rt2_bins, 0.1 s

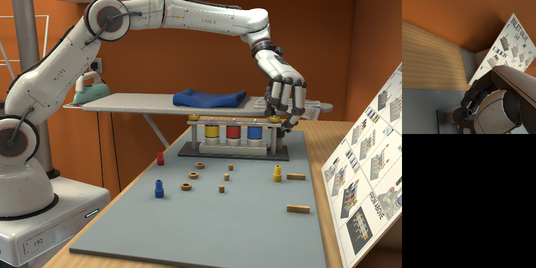R 564 445 89, -8 -18 -98, 93 -37 -1, 25, tips 22 43 177, 34 90 179, 9 88 178, -14 57 94, -30 56 84. Base. Camera 872 -499 320, -49 83 -26, 86 50 -1

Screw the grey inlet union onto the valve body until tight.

0 128 128 129 129 128 147 228 128 128 128 128 128 128 128 128 128 128 128 128 128 128 128 128 128 128
